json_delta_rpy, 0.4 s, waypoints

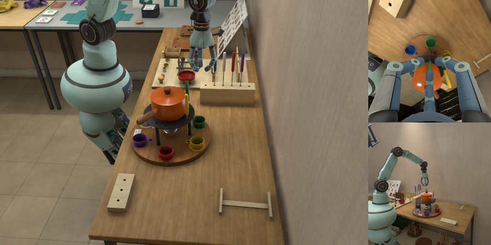R 444 -219 285, -1 -5 -100, 18 -98 5, 26, tips 0 -21 146, 18 11 146, -18 10 146. Base. Camera 494 -1322 882, -9 78 -62, 100 9 -3

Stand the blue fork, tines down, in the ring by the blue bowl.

{"arm": {"position": {"x": 23.7, "y": 88.2, "z": 1.7}, "rotation": {"roll": -0.2, "pitch": 1.0, "yaw": 25.4}, "thumb": {"thumb_x": 0.0, "thumb_y": -0.1, "thumb_z": 0.0}, "index": {"index_x": 0.1, "index_y": 0.1, "index_z": 0.0}, "middle": {"middle_x": -0.2, "middle_y": 0.0, "middle_z": 0.0}}, "base": {"forward": -0.2, "left": 0.1, "turn_left": 0.0}}
